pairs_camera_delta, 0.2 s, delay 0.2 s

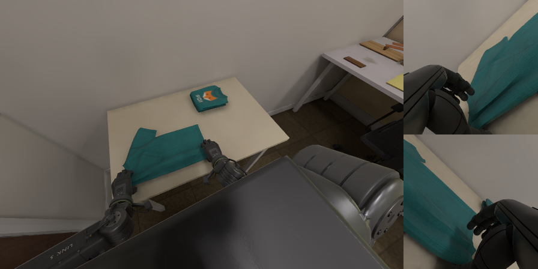R 19 82 629, -16 18 97, -37 -92 12, 54, tips 13 6 104, 18 72 105, 3 72 105, -10 73 102, -23 73 92. L -282 191 559, -16 18 97, 36 93 -12, 53, tips 13 -6 104, 18 -72 106, 3 -72 105, -11 -73 102, -23 -74 92. Base. Camera 599, 0 -54 -84

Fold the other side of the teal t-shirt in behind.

R: position x=+1 y=+0 z=-3 rotation rx=-0.8 ry=+0.3 rz=-0.2 grip=+2 thumb thumb_x=-1 thumb_y=-1 thumb_z=+0 index index_x=+0 index_y=+0 index_z=+0 middle middle_x=+0 middle_y=+0 middle_z=+0 ring ring_x=+0 ring_y=+0 ring_z=+0 little little_x=+0 little_y=+0 little_z=+0 | L: position x=+1 y=+0 z=-4 rotation rx=-0.7 ry=+0.5 rz=-0.4 grip=+1 thumb thumb_x=-1 thumb_y=+1 thumb_z=+0 index index_x=+0 index_y=+0 index_z=+0 middle middle_x=+0 middle_y=+0 middle_z=+0 ring ring_x=+0 ring_y=+0 ring_z=+0 little little_x=+0 little_y=+0 little_z=+0 | base forward=+0 left=+0 turn_left=+0.0
